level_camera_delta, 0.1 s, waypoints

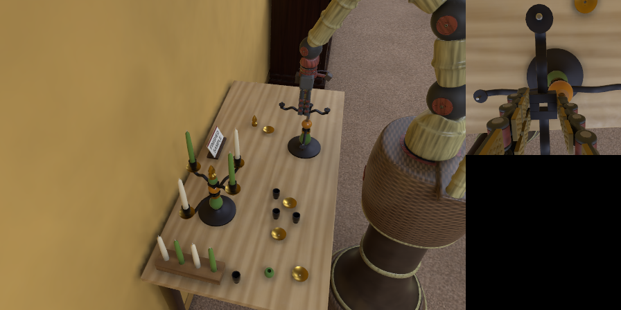R 255 924 1212, 0 100 0, 27 0 96, 31. Base. Camera 1177, -4 70 71, 100 5 0

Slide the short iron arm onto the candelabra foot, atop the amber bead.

R515500515501499500469 B500499500
